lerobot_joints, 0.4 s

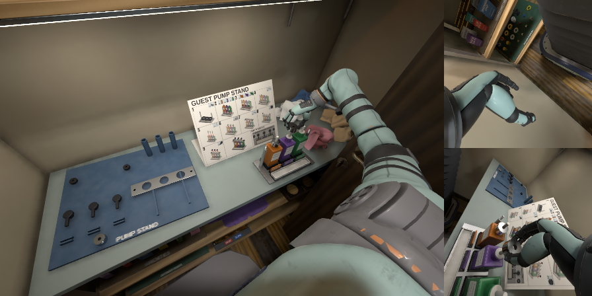R joints 11 65 17 69 131 -116 -35, 379 -564 1031, 1 0 -100, 57 82 0, 27, tips 14 18 104, 20 58 105, 6 58 105. L joints -38 8 -3 86 10 -45 1, 24 325 612, -48 23 -85, -86 5 50, 39, tips 13 -4 104, 12 -75 105, 6 -36 62. Torso joints 352. Base. Head -31 46. Camera 75 -44 1482, 57 -36 -74, -52 -85 2
{"right_j1.pos": 11.2, "right_j2.pos": 64.6, "right_j3.pos": 17.3, "right_j4.pos": 69.0, "right_j5.pos": 131.0, "right_j6.pos": -115.5, "right_j7.pos": -35.2, "right_grip.pos": 33, "right_thumb_x.pos": 13.9, "right_thumb_y.pos": 18.4, "right_thumb_z.pos": 104.5, "right_index_x.pos": 20.3, "right_index_y.pos": 57.8, "right_index_z.pos": 105.5, "right_middle_x.pos": 5.6, "right_middle_y.pos": 57.6, "right_middle_z.pos": 104.7, "left_j1.pos": -38.1, "left_j2.pos": 7.6, "left_j3.pos": -3.4, "left_j4.pos": 86.0, "left_j5.pos": 10.0, "left_j6.pos": -44.8, "left_j7.pos": 0.8, "left_grip.pos": 48, "left_thumb_x.pos": 13.1, "left_thumb_y.pos": -4.0, "left_thumb_z.pos": 104.1, "left_index_x.pos": 12.3, "left_index_y.pos": -75.1, "left_index_z.pos": 105.2, "left_middle_x.pos": 5.5, "left_middle_y.pos": -36.3, "left_middle_z.pos": 62.1, "t1.pos": 351.8, "forward.pos": 0.0, "left.pos": 0.0, "turn_left.pos": 0.0, "pan.pos": -31.4, "tilt.pos": 46.0}

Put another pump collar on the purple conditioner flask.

{"right_j1.pos": 17.2, "right_j2.pos": 65.3, "right_j3.pos": 11.9, "right_j4.pos": 61.8, "right_j5.pos": 137.9, "right_j6.pos": -125.4, "right_j7.pos": -42.0, "right_grip.pos": 15, "right_thumb_x.pos": 15.8, "right_thumb_y.pos": 35.3, "right_thumb_z.pos": 100.4, "right_index_x.pos": 19.1, "right_index_y.pos": 47.7, "right_index_z.pos": 102.4, "right_middle_x.pos": 5.5, "right_middle_y.pos": 52.0, "right_middle_z.pos": 103.6, "left_j1.pos": -38.1, "left_j2.pos": 7.7, "left_j3.pos": -3.4, "left_j4.pos": 85.9, "left_j5.pos": 10.0, "left_j6.pos": -44.9, "left_j7.pos": 0.8, "left_grip.pos": 49, "left_thumb_x.pos": 13.0, "left_thumb_y.pos": -4.1, "left_thumb_z.pos": 104.1, "left_index_x.pos": 12.3, "left_index_y.pos": -75.2, "left_index_z.pos": 105.2, "left_middle_x.pos": 5.5, "left_middle_y.pos": -36.3, "left_middle_z.pos": 62.1, "t1.pos": 351.8, "forward.pos": 0.0, "left.pos": 0.0, "turn_left.pos": 0.0, "pan.pos": -31.3, "tilt.pos": 46.0}
